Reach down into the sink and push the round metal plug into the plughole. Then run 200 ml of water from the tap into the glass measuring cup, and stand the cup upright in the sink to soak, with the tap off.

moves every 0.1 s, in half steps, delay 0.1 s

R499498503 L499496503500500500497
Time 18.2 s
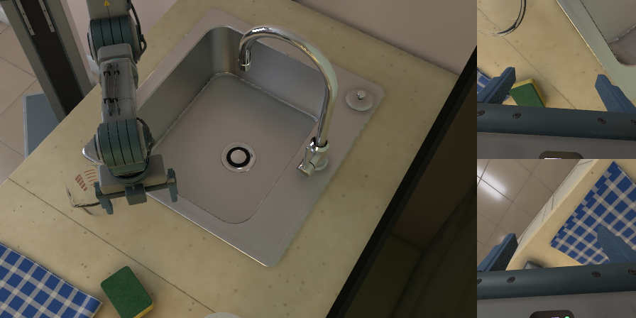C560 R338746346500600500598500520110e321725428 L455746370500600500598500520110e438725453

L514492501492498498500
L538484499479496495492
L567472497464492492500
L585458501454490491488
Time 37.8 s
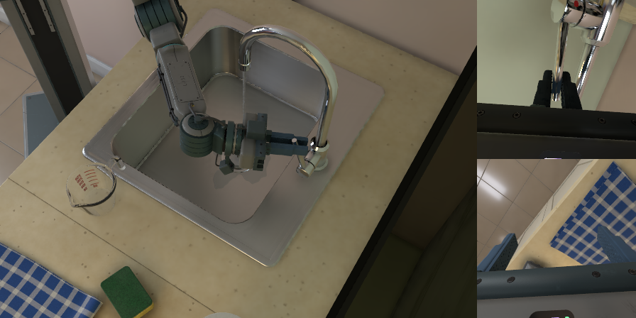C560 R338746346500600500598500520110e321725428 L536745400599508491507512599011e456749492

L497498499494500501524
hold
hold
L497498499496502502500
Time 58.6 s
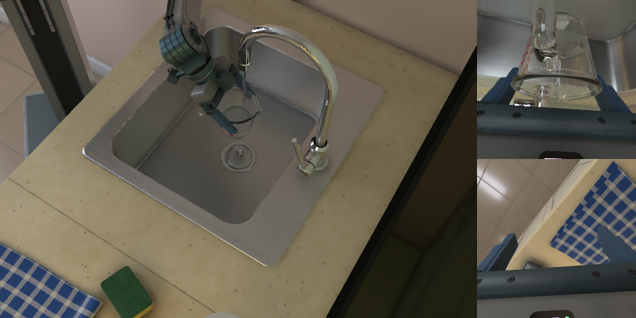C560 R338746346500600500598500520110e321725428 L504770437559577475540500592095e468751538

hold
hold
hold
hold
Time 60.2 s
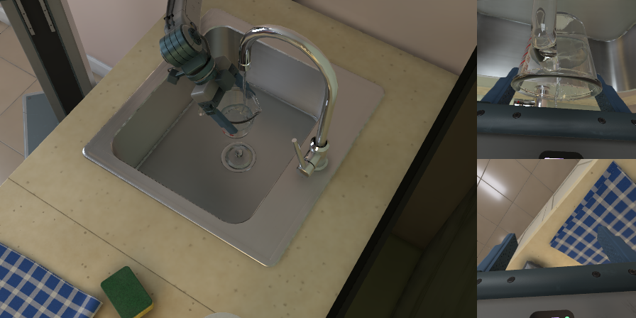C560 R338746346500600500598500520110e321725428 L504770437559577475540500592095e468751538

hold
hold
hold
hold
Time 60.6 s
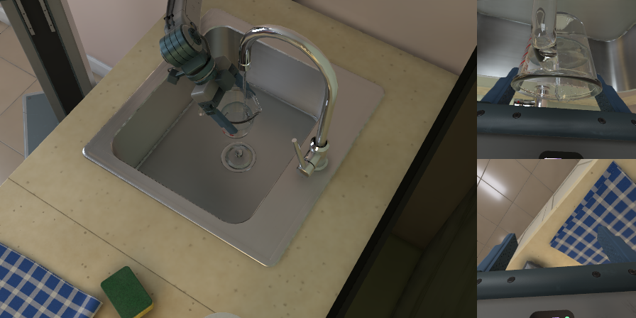C560 R338746346500600500598500520110e321725428 L504770437559577475540500592095e468751538

hold
hold
hold
hold
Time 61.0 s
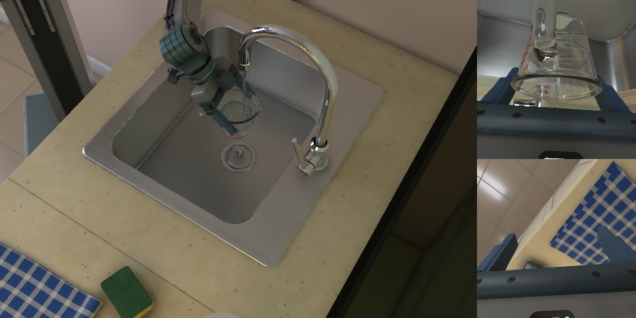C560 R338746346500600500598500520110e321725428 L504770437559577475540500592095e468751538

hold
hold
hold
hold
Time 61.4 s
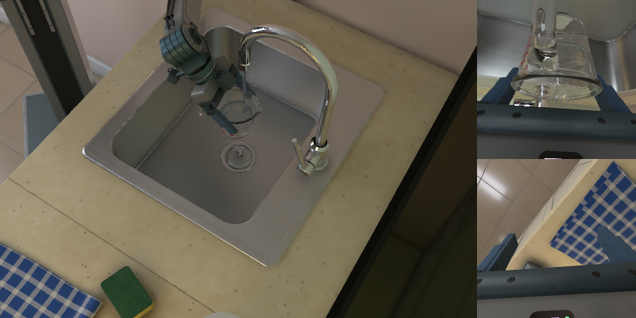C560 R338746346500600500598500520110e321725428 L504770437559577475540500592095e468751538

hold
hold
hold
hold
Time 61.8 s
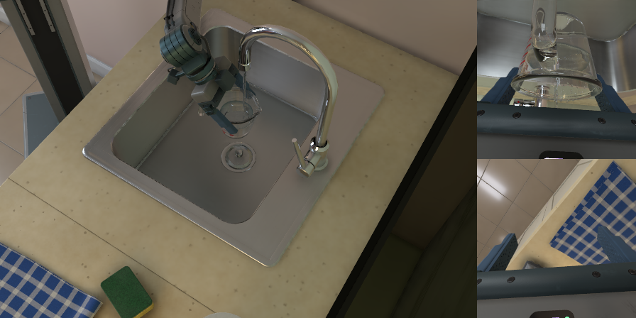C560 R338746346500600500598500520110e321725428 L504770437559577475540500592095e468751538

hold
L471500514
L445510521498502501500
L425522514500516500500
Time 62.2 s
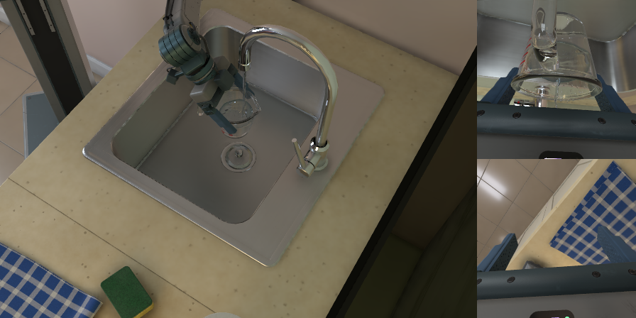C560 R338746346500600500598500520110e321725428 L503770438559577475540500592095e467751539

L423532497500530500500
L434542470500534500500
L448552451500528500500
L470558430500512500500
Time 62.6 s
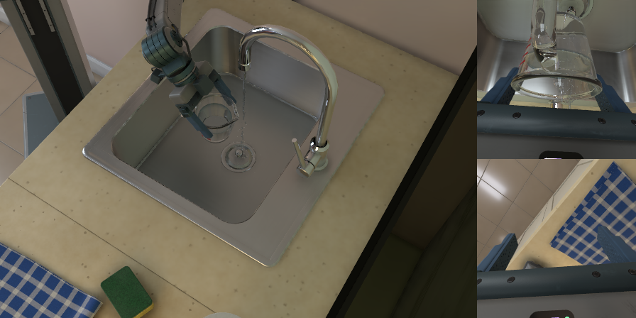C560 R338746346500600500598500520110e321725428 L491777436554577466553500585095e455756543

L487562418500496500500
L504564416500482500500
L512566423498474501500
L513566445498474501500
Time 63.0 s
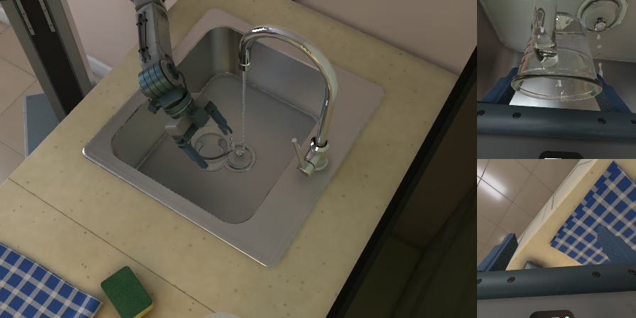C560 R338746346500600500598500520110e321725428 L489789422555577468551500586095e444760531

L508564468498478501500
L504558491500484500500
L500550500
L499538503
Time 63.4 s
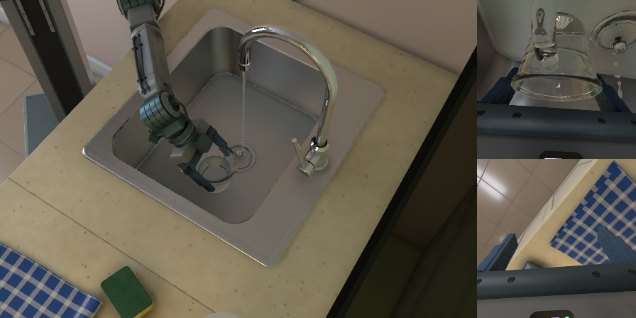C560 R338746346500600500598500520110e321725428 L491801416559577474540500592095e440760520

L499528503
L497516504
hold
hold
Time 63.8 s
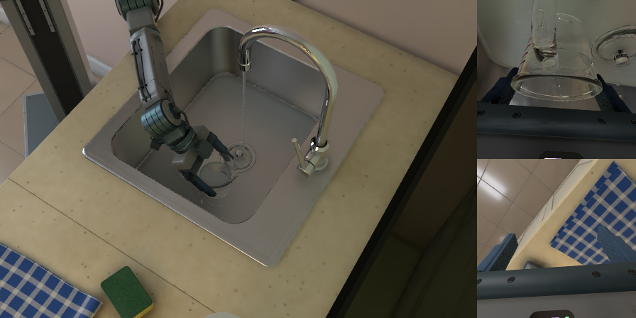C560 R338746346500600500598500520110e321725428 L491806416559577475539500592095e439760519

L497498504498500501500
hold
hold
hold
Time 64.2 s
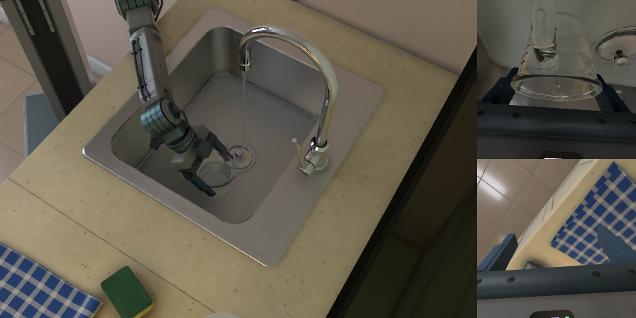C560 R338746346500600500598500520110e321725428 L491806416559577475539500592095e439760519

hold
hold
hold
hold
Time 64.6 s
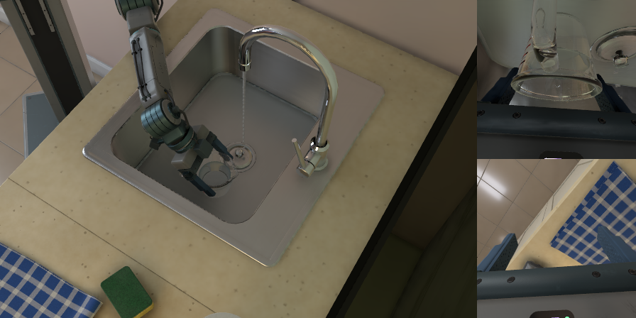C560 R338746346500600500598500520110e321725428 L491806416559577475539500592095e439760519

hold
hold
hold
hold
